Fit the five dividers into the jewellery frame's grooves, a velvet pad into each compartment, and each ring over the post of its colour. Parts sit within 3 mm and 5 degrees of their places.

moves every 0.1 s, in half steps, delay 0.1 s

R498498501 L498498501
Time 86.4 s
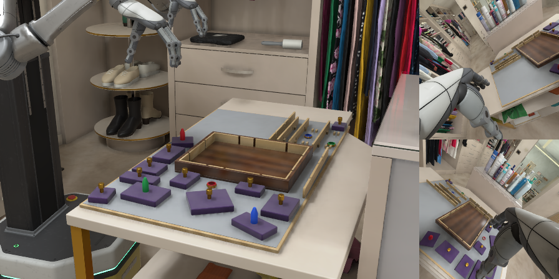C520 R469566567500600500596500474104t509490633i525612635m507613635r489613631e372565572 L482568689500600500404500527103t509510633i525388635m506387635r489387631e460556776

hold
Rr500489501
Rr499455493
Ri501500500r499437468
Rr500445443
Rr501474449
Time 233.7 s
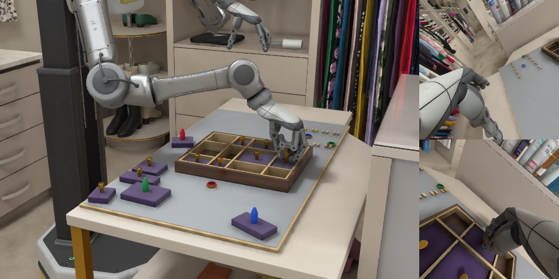C520 R552625556501600500597499475009t517541635i526564635m506570635r489543571e440584570 L534580681500600500402500519103t509510633i525388635m506387635r489387631e505567766

hold
hold
hold
Rt500501499i498492497
Rt500501500i499497499
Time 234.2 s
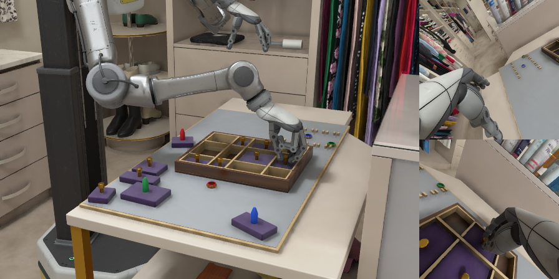C520 R552626556501600500597499475009t517541635i526564635m506570635r489543571e440584571 L534580681500600500402500519103t509510633i525388635m506387635r489387631e505567766

Rt500501500i500501500
Rt500501500m500501500
Rt500500499i500501500m500502500
Ri500501500
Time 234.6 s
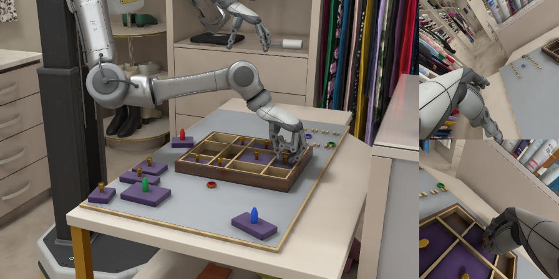C520 R552626556501600500597499475012t517540636i526566635m506570635r489543571e440584571 L534580681500600500402500519103t509510633i525388635m506387635r489387631e505567766

Rt500498500i500503500m500503500
Rt499492500i500508500m500506500
Rt498490500m500505500
Rt499493499i500504501m500502500
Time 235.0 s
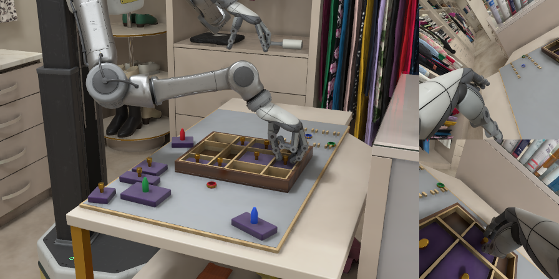C520 R552626556501600500597499475021t516535635i526571635m507575635r489543571e440584571 L534580681500600500402500519103t509510633i525388635m506387635r489387631e505567766

Ri500500501m500499500
Ri500498501m500497500
Ri499497500m500497500
Rm500497500
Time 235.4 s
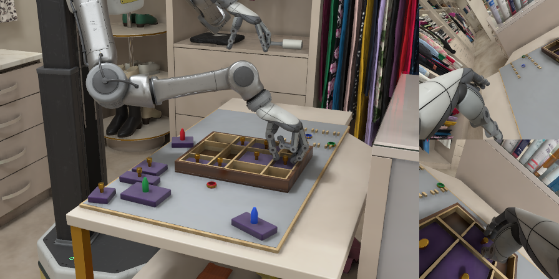C520 R552626556501600500597499475027t515531634i526572636m507574635r489543571e440584571 L534580681500600500402500519103t509510633i525388635m506387635r489387631e505567766

Rm500497500
hold
R498496501
R499480498
R497460492
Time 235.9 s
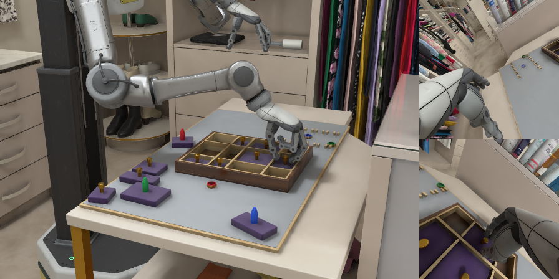C520 R552626556501600500597499475024t515530634i525571636m506571635r489543571e440584571 L534580681500600500402500519103t509510633i525388635m506387635r489387631e505567766

R487450468500504500500
R476452439500508500500
R464462408501512502500
R458472390501516502500
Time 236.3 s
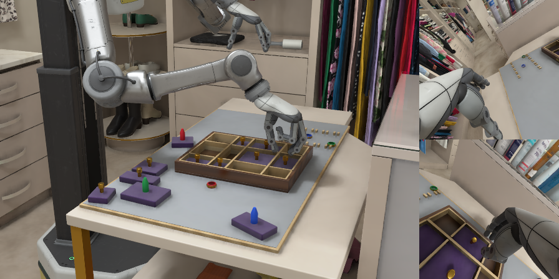C520 R550617549502600499596498472024t515530634i525571636m506571635r489543571e439582566 L534580682500600500402500519103t509510633i525388635m506387635r489387631e505567766

R457482381500520500500
R458490378500522500500
R456496379498522501500
R456496379498522501500
